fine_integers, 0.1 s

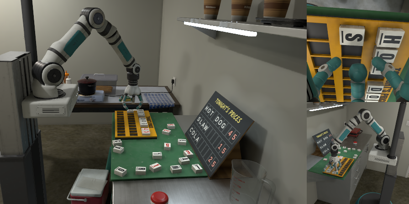R 483 331 75, 0 0 -100, 64 -77 0, 99, tips 0 -119 127, 111 -36 129, 19 26 146, 13 -17 93, -35 -12 147. Base. Camera 365 -1251 653, 15 93 -32, 99 -14 5
48329,33090,7471,-29539,-10681,-19,9905,0,-11862,12731,11150,-3617,12930,1912,2648,14636,1262,-1714,9307,-3546,-1186,14661,0,0,0

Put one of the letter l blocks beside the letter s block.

50132,27806,7455,-28775,-12599,1,9923,0,-11809,12727,11171,-3644,12974,1911,2666,14632,1269,-1648,9341,-3564,-1197,14694,-4,-1,1
